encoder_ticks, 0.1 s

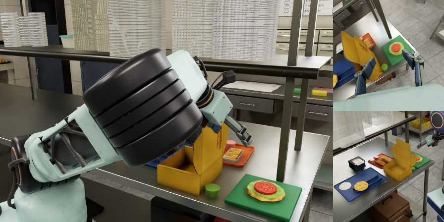R joints 97 64 112 138 -94 52 -117, 496 -79 242, 72 6 -69, -2 -100 -10, 93. Torso joints 410. Base. Camera -155 -561 532, 63 72 -27, 75 -66 -1
3149,2781,3319,3621,975,2637,716,93,410,0,0,2048

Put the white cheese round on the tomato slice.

3191,2790,3436,3628,1113,2671,627,95,409,0,0,2048
